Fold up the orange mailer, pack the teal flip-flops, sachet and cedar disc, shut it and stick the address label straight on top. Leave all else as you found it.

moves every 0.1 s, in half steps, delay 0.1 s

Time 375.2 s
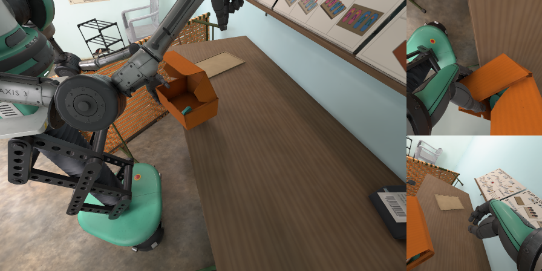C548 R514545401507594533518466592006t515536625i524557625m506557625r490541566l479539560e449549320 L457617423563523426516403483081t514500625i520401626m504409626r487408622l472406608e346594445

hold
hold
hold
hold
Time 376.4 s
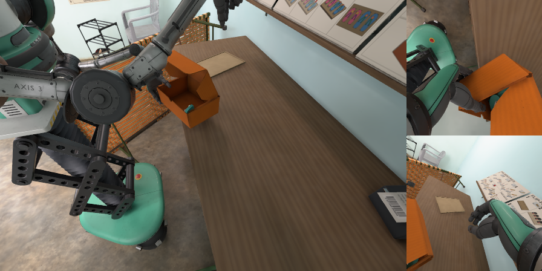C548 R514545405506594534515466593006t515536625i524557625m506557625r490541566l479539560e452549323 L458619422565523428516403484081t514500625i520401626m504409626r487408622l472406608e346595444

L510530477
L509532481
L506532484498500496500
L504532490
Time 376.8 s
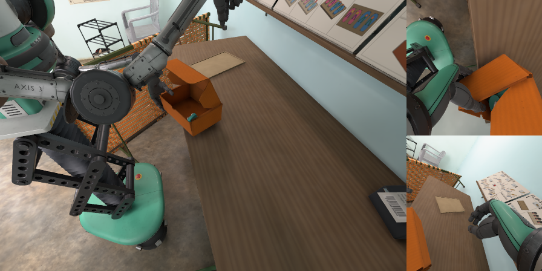C548 R514545405506594534515466593006t515536625i524557625m506557625r490541566l479539560e452549323 L460625417566522428515402484081t514500625i520400626m504409626r487408622l472406608e347596440

L503528494
L500518497
L499510499
hold
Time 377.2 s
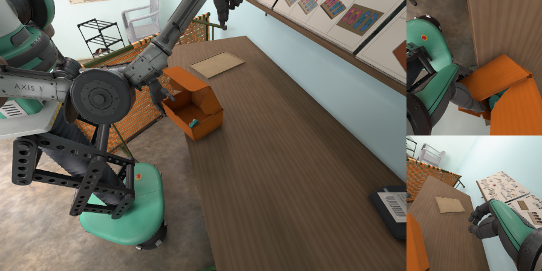C548 R514545405506594534515466593006t515536625i524557625m506557625r490541566l479539560e452549323 L461631416566520428513402485081t514500625i521401626m504409626r487407622l472406608e347596439

hold
hold
L500498500t502471501m500512499
L500494500
hold
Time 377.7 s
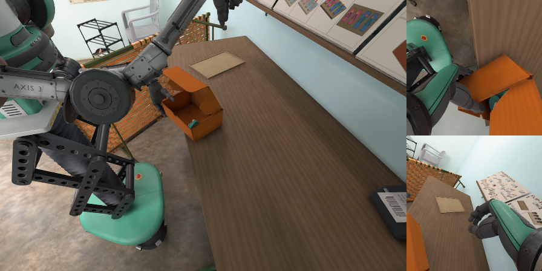C548 R514545405506594534515466593006t515536625i524557625m506557625r490541566l479539560e452549323 L461631416567520428513402484081t513501625i521401626m504409626r488407622l472406608e347596438

hold
hold
hold
R476524479495512503500e491528462
R453548460489526506500e481554434
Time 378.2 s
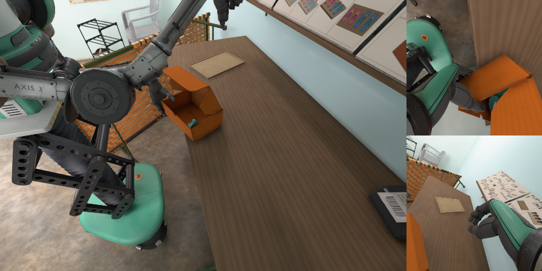C548 R514545405506594534515466593006t515536625i524557625m506557625r490541566l479539560e452549323 L461631416566520428514402485080t515500625i521401626m504409626r487408622l472406608e347596439

R443558449482528508500
R442554448479528511500
R442552451478528513500
R444554452475528513500
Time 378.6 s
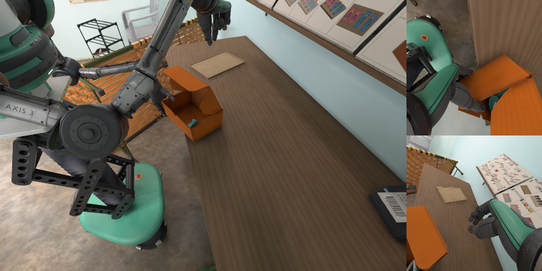C548 R503556394506597521535478591006t515536625i524557625m506557625r490541566l479539560e448560309 L461631415566520428514402485080t515500625i521401626m504409626r487408622l472406608e347596439

R444552452475528513500
R443550449478530513500e480514453
R441552449479532511500e479512449
R441554449482536508500
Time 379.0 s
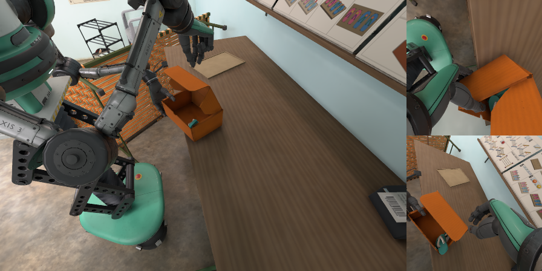C548 R490567383500600504555496583006t515536625i524557625m506557625r490541566l479539560e443564299 L461631416566520428514402485080t515500625i521401626m504409626r487408622l472406608e347596439

R441554452485538505500
R444558455487538502500
R447564460491538498500
R450570466498538493500
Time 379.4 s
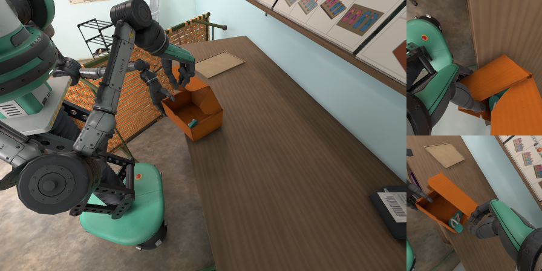C548 R478579372496600494576507565006t515536625i524557625m506557625r490541566l479539560e436569289 L461631416566520428514402485080t515500625i521401626m504409626r487408622l472406608e347596439

R458578478504532487500
R470584495510522482500e432538468
R488580516517502481500e436530469
R502572534520480481500e450512469
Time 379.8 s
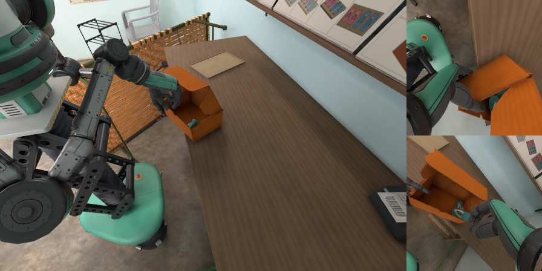C548 R469596368504600496589498546006t515536625i524557625m506557625r490541566l479539560e423576281 L461631416566520428514402485080t515500625i521401626m504409626r487408622l472406608e347596439

R511552542518462483500e476494473
R515534540515456486500
R513516525510470492500
R506502508
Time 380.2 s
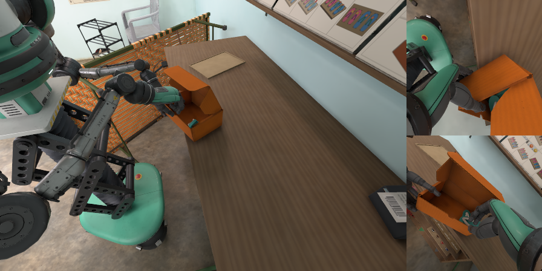C548 R471608376515598511575481563006t515536625i524557625m506557625r490541566l479539560e416576276 L461631416566520428514402485080t515500625i521401626m504409626r487408622l472406608e347596439

hold
R500498500
Rt500497499i500503500m500503500
Rt500492499i500508500m500509500
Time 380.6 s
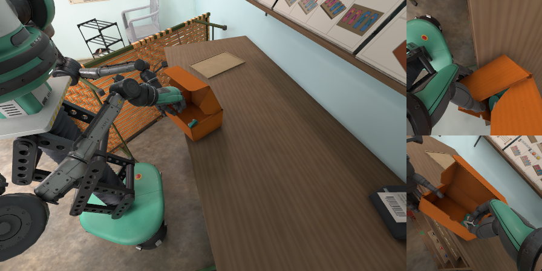C548 R471608377516598514572479566006t515536625i524557625m506557625r490541566l479539560e417576275 L461631416566520428514402485080t515500625i521401626m504409626r487408622l472406608e347596439

Rt500487500i500513501m500514501
Rt500483500i500516500m500517500
Rt500482500i500517500m500517500
Rt500482500i500517500m500517500
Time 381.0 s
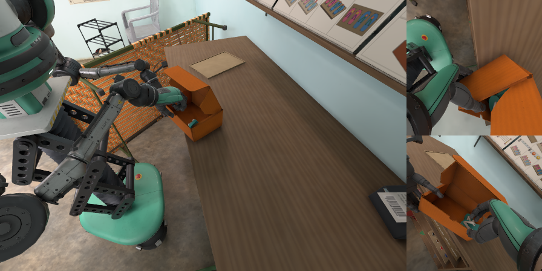C548 R471608377516598514572479566032t515524624i524570625m506571626r490541566l479539560e417576275 L461631416566520428514402485080t515500625i521401626m504409626r487408622l472406608e347596439

Rt500482500i500517500m500517500
hold
hold
hold
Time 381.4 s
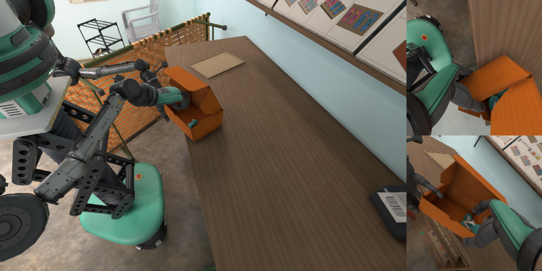C548 R471608377516598514572479566075t515502624i524591625m506592625r490541566l479539560e417576275 L461631416566520428514402485080t515500625i521401626m504409626r487408622l472406608e347596439

hold
hold
R503498494505518507500t500504500i500496500m500497500
R505498488508538512500t500510500i500491500m500492500
R504498487509544514500t500513500i500487500m500488500
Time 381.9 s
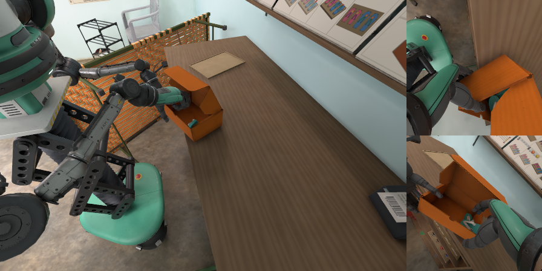C548 R472608377514598514576480562077t515501624i524592625m506593625r490541566l479539560e416576276 L461631416566520428514402485080t515500625i521401626m504409626r487408622l472406608e347596439

R505496488509546514500t500513500i500487500m500488500
R507494490509546514500t500511500i500488500m500488500
R508494491508546515500t500510500i500490500m500488500
R508494491508544515500t500508500i500495500m500495500
